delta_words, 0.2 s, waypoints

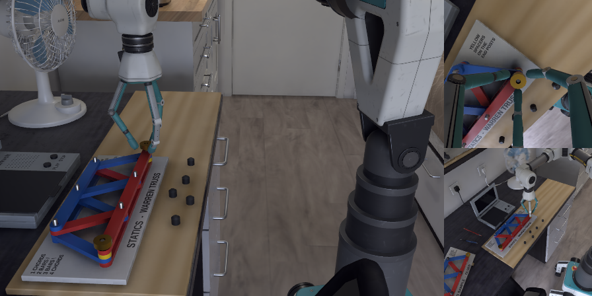R -163 441 915, 0 100 0, 100 0 6, 32, tips 0 -22 199, 20 11 199, -20 11 200. Base. Camera 513, 0 44 90, 100 0 0

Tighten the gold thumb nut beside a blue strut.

R right 1 ccw 34 open 1t500499501i500500500m500499500 B500500500
